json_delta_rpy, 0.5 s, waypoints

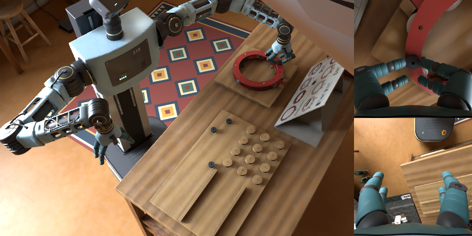R 355 -240 214, 0 0 -100, 0 100 0, 112, tips 19 -66 131, 19 66 131, -19 66 131, -19 -66 131. L 366 658 53, 0 0 -100, -54 -84 0, 22, tips 19 19 109, 19 -19 109, -19 -17 108, -19 17 108. Base. Camera 1030 -386 1248, -49 32 -81, 62 78 -7

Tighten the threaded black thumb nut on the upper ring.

{"right": {"position": {"x": 0.0, "y": 0.0, "z": -0.1}, "rotation": {"roll": 0.1, "pitch": -0.1, "yaw": 0.0}, "thumb": {"thumb_x": 0.0, "thumb_y": 0.1, "thumb_z": 0.0}, "ring": {"ring_x": 0.0, "ring_y": 0.1, "ring_z": 0.0}}, "left": {"position": {"x": 21.8, "y": 6.8, "z": -0.5}, "rotation": {"roll": -0.1, "pitch": -0.3, "yaw": -79.8}, "grip": 0.06, "thumb": {"thumb_x": 0.0, "thumb_y": -3.0, "thumb_z": -2.0}, "index": {"index_x": 0.0, "index_y": 2.8, "index_z": -1.3}, "middle": {"middle_x": 0.0, "middle_y": 0.5, "middle_z": -1.0}, "ring": {"ring_x": 0.0, "ring_y": -0.9, "ring_z": -1.0}}, "base": {"forward": -0.1, "left": -0.1, "turn_left": 0.0}}
